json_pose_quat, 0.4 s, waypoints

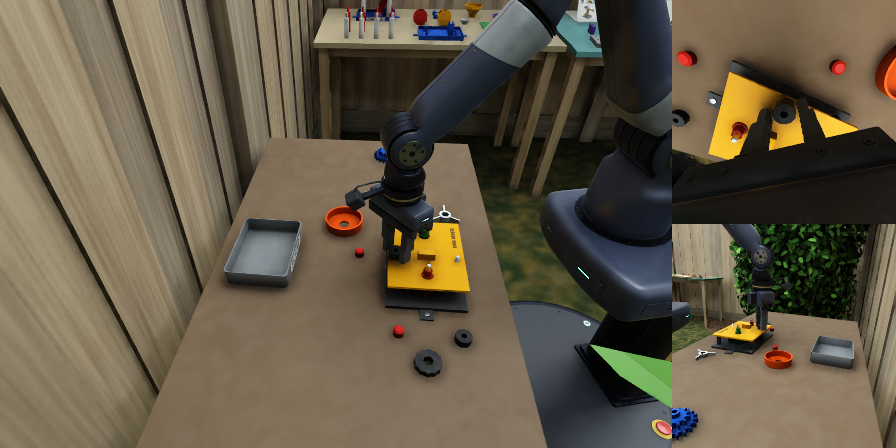R 487 -10 63, 0 1 -100, 48 -88 -1, 34. Base. Camera 671 557 617, -10 -76 -64, -99 14 -2
{"arm": {"position": [0.487, -0.010, 0.063], "rotation": [0.003, -0.969, -0.245, 0.001], "gripper": 0.034}, "base": [0.000, 0.000, 0.000]}

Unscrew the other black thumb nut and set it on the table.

{"arm": {"position": [0.487, -0.010, 0.064], "rotation": [0.000, -0.970, -0.243, -0.001], "gripper": 0.000}}
